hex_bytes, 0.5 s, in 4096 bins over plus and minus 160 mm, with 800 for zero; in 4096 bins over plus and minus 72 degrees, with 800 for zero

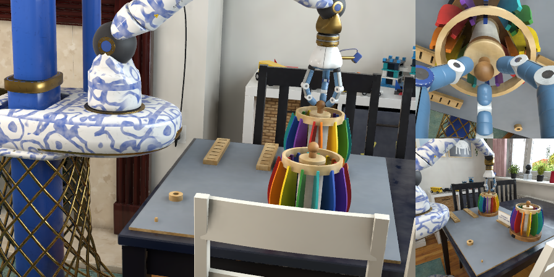R 325 428 1782, 0 100 1, -28 1 -96, 30, tips 0 -23 147, 20 12 147, -20 11 146. Base. Camera 640, 1 29 96, 100 -4 0

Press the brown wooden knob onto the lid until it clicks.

8067FF843800800800D9C80084C7FF7CC7DA8018357E680D800800800
